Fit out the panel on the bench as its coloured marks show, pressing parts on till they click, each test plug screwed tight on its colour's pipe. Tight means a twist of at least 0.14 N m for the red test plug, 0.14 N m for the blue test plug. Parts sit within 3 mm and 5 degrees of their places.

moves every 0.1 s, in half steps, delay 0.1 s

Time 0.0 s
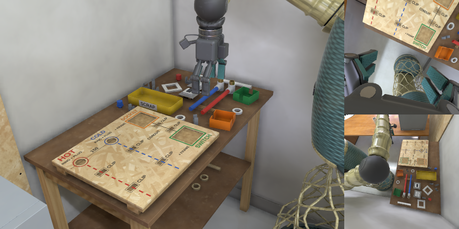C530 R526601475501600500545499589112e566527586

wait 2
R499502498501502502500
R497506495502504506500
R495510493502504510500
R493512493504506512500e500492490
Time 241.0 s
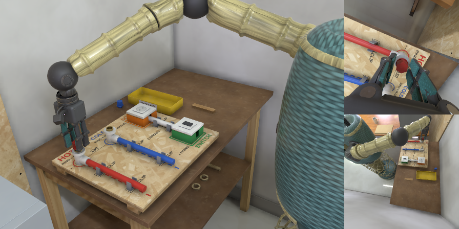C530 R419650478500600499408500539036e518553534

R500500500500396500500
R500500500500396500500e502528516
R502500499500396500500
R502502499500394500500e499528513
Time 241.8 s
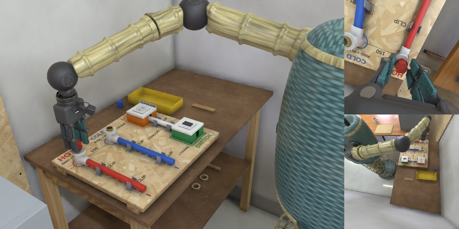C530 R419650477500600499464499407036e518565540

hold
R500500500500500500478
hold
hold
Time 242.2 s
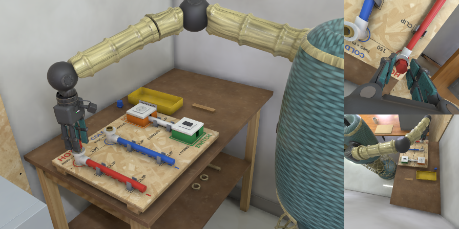C530 R419650477500600499468499405034e518565540

hold
R500500500500502500500
R500502500500516500500
R500504500500534500490
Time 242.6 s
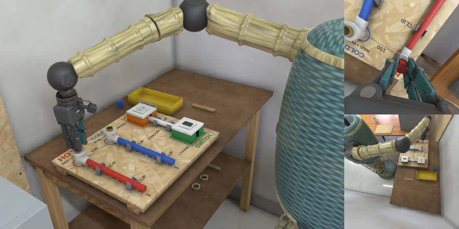C530 R418650477500600499467499406022e518565540

R500506500500564500500e499492496
R501506502500590500500
R501506502500602500500e499482491
R500504500500606500500
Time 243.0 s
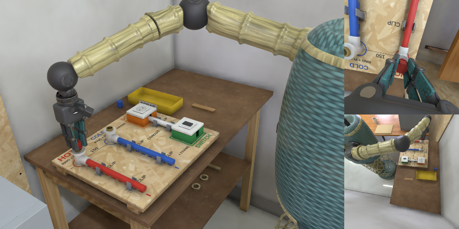C530 R418650477500600498430499429021e518562539

R500504500500606500500e501474487
R500504500502604499500e501478487
R501504502502604499500
R501504502502606499500e500472483
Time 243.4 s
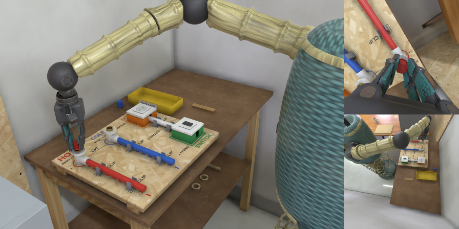C530 R418650477500600498400500499021e518557536

R501504502502606499500
R501504502502604499500e499472478
R501502502502604499500
R500502500502606499500e497474475
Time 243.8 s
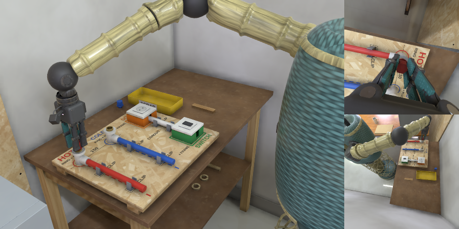C530 R418650477499600498436501577021e518549531

R500502500502606499500
R501502502500606500500
R501502502502604499500e499468467
R500502500502604499500
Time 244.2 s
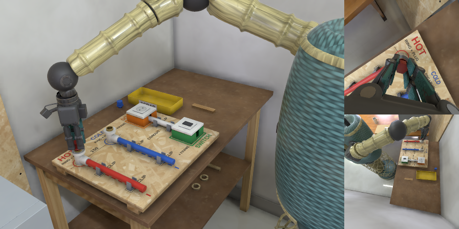C530 R419651477499600499510501600021e517543525

R500500500500604500500e497470465
R500500500500604500500
R500500500500604500500
R500500500500604500500e500472458
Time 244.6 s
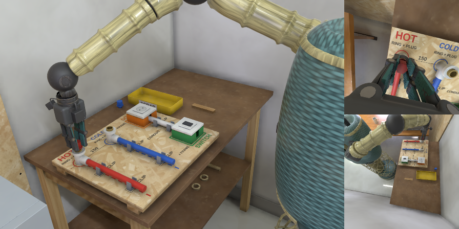C530 R419651477500600499570501571021e517537519

R500500500500606500500
R500500500500604500500
R500498500500604500500e499472450
R500498500500604500500
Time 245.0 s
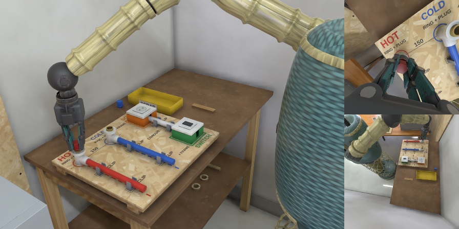C530 R419651477500600499600500501021e517531508

R500498500500604500500e499478447
R499498498500598500500
R499498498500562500500
hold
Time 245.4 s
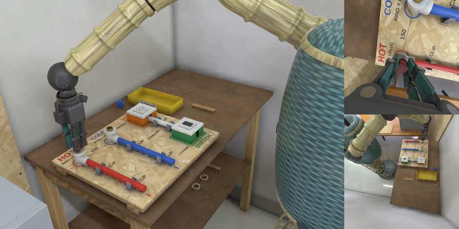C530 R419651478500600499573499431021e517526497

hold
hold
R500498500500500500515
hold
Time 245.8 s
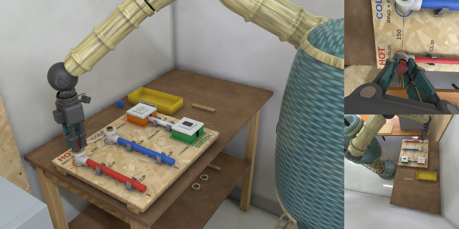C530 R419651478500600499566499425021e517526495

hold
hold
R500498500500492500500
R500498500500476500500
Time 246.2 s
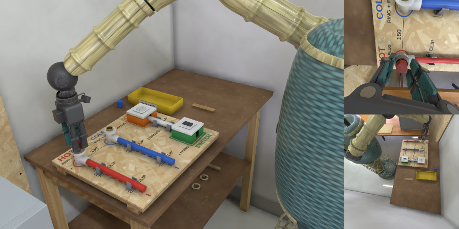C530 R419651478500600499566499425036e517526496

R502498499500450500500e500510534
R502500499500422500500
R500500503500402500500
R500500500500396500500e500526556
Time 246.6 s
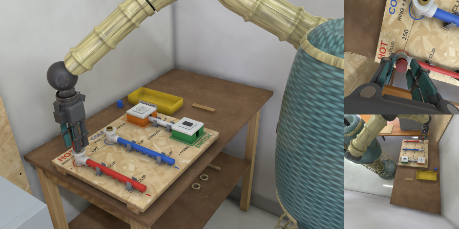C530 R419651477500600499592500462036e517529504

R500500500500398500500
R501502502500396500500e501530553
R500502500500396500500
R500500500500396500500e501532546
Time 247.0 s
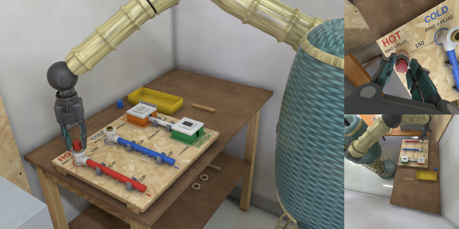C530 R419650478500600499596501529036e517533513

R500500500500396500500
R502500499500396500500e500532539
R502502499500396500500
R500502500500396500500e499534533
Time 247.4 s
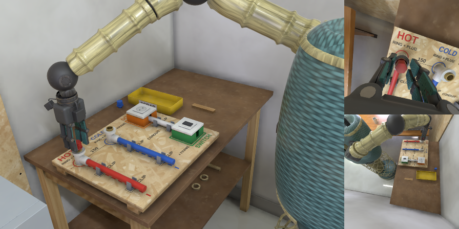C530 R419650478500600499547501588036e518540522

R500500500500396500500e500536534
R500500500500396500500
R500500500500396500500e500534527
R500500497500396500500
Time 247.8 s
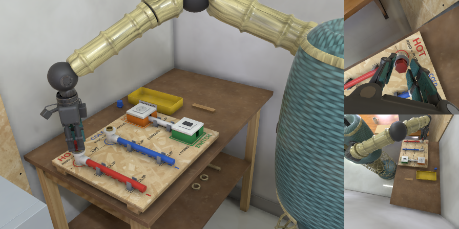C530 R418650478500600499472501596036e518547529

R502502499500396500500e498532521
R500500500500396500500
R500500500500396500500e499532520
R502500499500396500500
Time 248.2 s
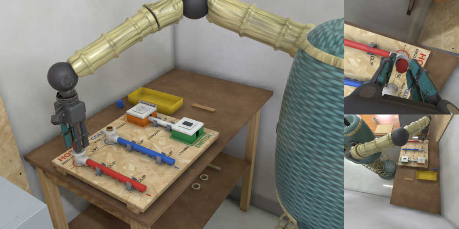C530 R418650478500600499412500548036e518553534

R502502499500396500500e500530517
R500500500500396500500
R500502500500396500500e500530514
R500500500500396500500
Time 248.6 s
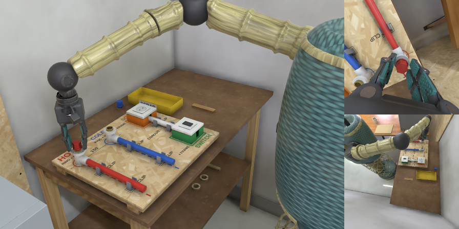C530 R419651478500600499404499472036e518559537

R502500499500396500500e501524512
R500498500500396500500
R500500500500418500500e500518507
R500502500500460500500
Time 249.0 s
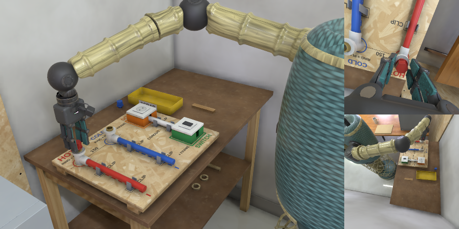C530 R418650478500600499459499409036e518565540

hold
hold
R502498499500502500478
hold
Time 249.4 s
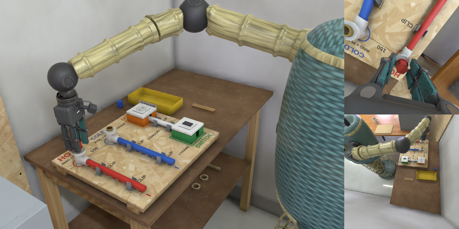C530 R419651478500600499468499405036e518566540

hold
hold
R500502500500508500500
R500504500500522500500
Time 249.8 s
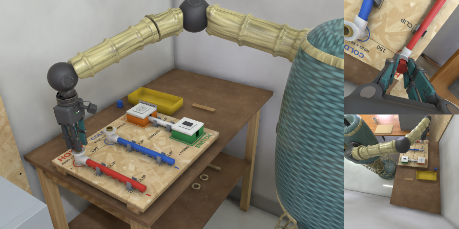C530 R418651477500600499467499406022e518566540

R500506500500548500490e500494497
R500506500500580500500
R501506502500600500500e500482493
R501506502500606500500
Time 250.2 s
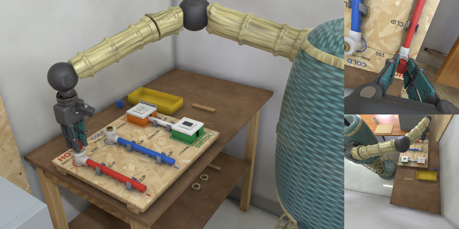C530 R418651477500600498437499422021e518563539

R501506502500606500500e498482490
R501506502502606499500
R500506500502606499500e498476484
R501506502502604499500
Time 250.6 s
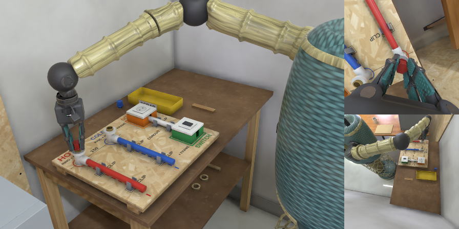C530 R418651477500600498400500499021e518557536

R501506502500606500500e498474484
R501504502502606499500
R501504502502606499500e498476480
R501504502502608499500
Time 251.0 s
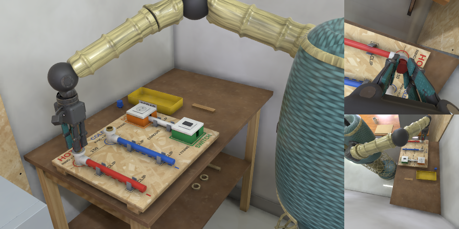C530 R418651477500600498422501562021e518552533

R501504502500606500500
R501504502502604499500e499472474
R500504500502606499500
R501502502500606500500
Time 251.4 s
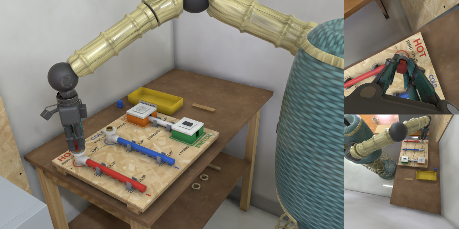C530 R418651477499600499489501599021e517546528

R501502502500606500500e497468465
R500502500502608499500
R500502500500606500500e498472462
R500502500500606500500
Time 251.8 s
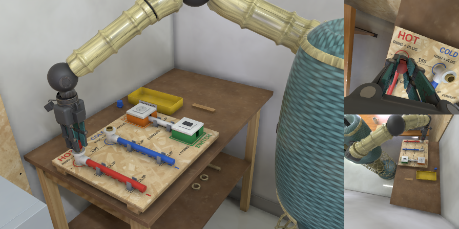C530 R418651477500600499563501578021e517539520

R500502500500604500500e498472460
R500500500500604500500
R500500500500604500500
R500500500500604500500e499474450
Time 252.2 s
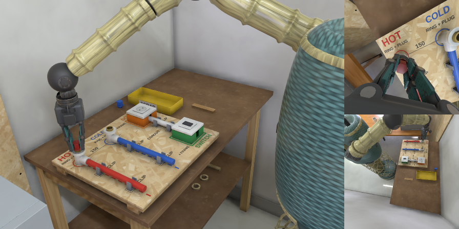C530 R419651477500600499600500501021e517531509

R500500500500604500500
R500500500500604500500e499478447
R499498498500582500500
R499498498500538500500
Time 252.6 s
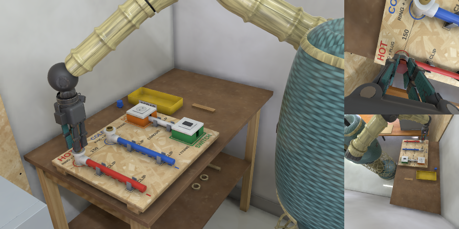C530 R419652478500600499572499431021e517527498

hold
R500498500500500500500
hold
R500498500500500500515
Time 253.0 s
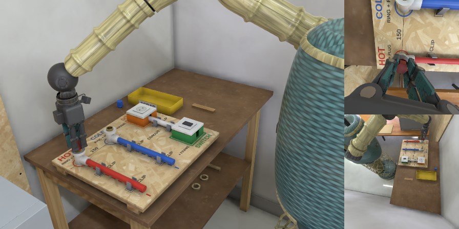C530 R419652478500600499566499425021e517527497

hold
hold
hold
R500500500500492500500
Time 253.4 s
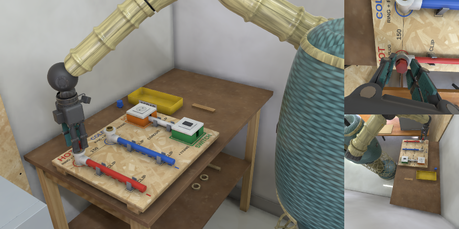C530 R419651478500600499566499425037e517526497

R500498500500476500500
R500496500500452500500e502510530
R500498500500422500500
R501500502500402500500
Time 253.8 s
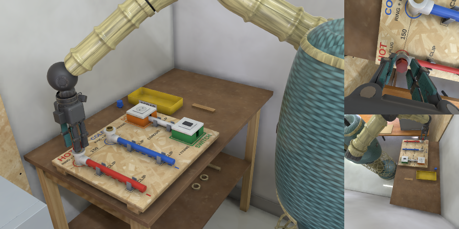C530 R419651477500600499588500453036e517528503

R500500500500396500500e500526556
R502502499500396500500
R500502500500396500500e500530549
R500500500500396500500
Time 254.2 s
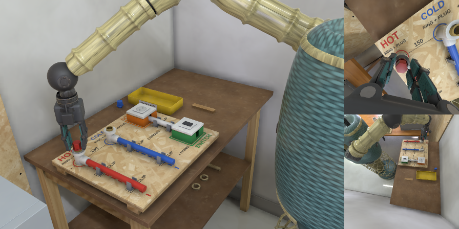C530 R419651478500600499598500519037e517532512

R500500500500396500500e501532543
R500500500500396500500
R500502500500398500500e500534539
R502500499500396500500
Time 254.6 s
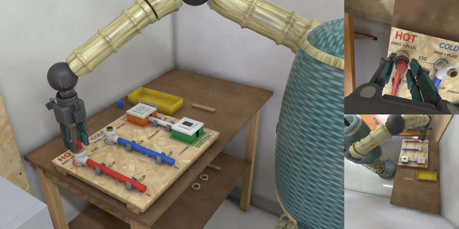C530 R418651478500600499556501583036e517539521

R502502499500396500500e500534534
R500500500500396500500
R500502500500396500500e501534529
R500500500500398500500
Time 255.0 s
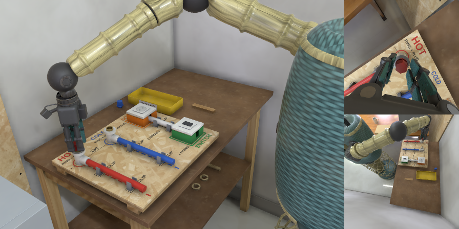C530 R418651477500600499481501598037e517546528

R502500499500396500500e500532524
R500500500500396500500
R500502500500396500500e501532522
R500500500500396500500
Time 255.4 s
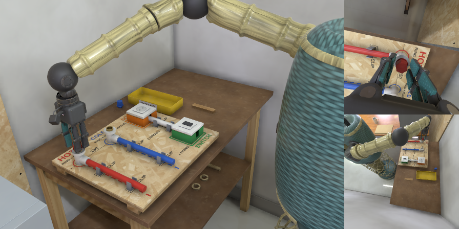C530 R418651478500600499417500556037e518553533

R502500499500396500500e501530519
R502500499500396500500
R500502500500396500500e500528514
R499500498500396500500
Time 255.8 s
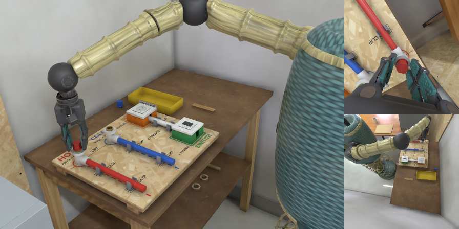C530 R418651478500600499404499472037e518560538

R502500499500396500500e502524513
R502500499500394500500
R500500500500396500500e501526512
R500500500500420500500
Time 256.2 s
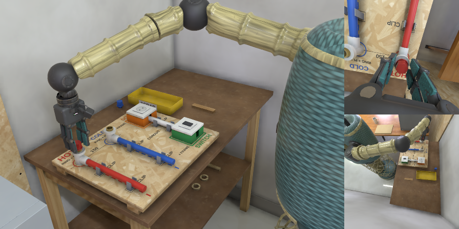C530 R419651477500600499444499417036e518564540

R500502500500460500500
hold
hold
R500498500500502500478
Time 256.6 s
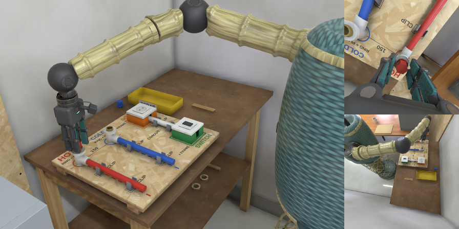C530 R419651477500600499468499405037e518566541

hold
R500500500500500500500
hold
R500502500500508500500
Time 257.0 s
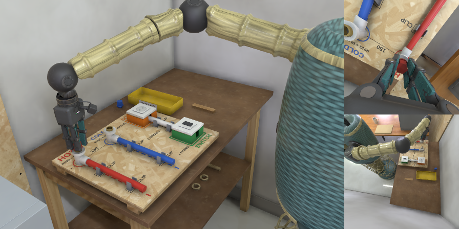C530 R418651477500600499468499405022e518566540

R500506500500524500500
R500508500500550500490e500496497
R500508500500580500500e498492494
R501506502500600500500e501484494
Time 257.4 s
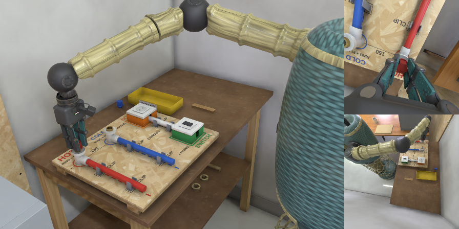C530 R418651477500600499437499423021e518565540

R501506502500606500500
R501506502500608500500e499476488
R500506500500608500500e499480488
R500506500500608500500
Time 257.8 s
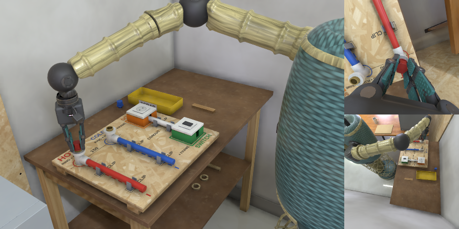C530 R418651477500600499400499491021e518560537

R500506500500608500500e498474484
R500506500502608499500
R501506502500608500500e497474482
R501504502500608500500e497476482
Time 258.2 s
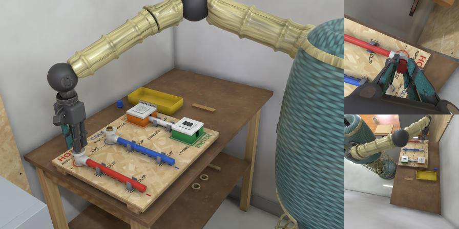C530 R418651477500600499418501557021e518555534

R501504502502606499500
R500504500502608499500e497474475
R500504500500608500500
R501504502500608500500
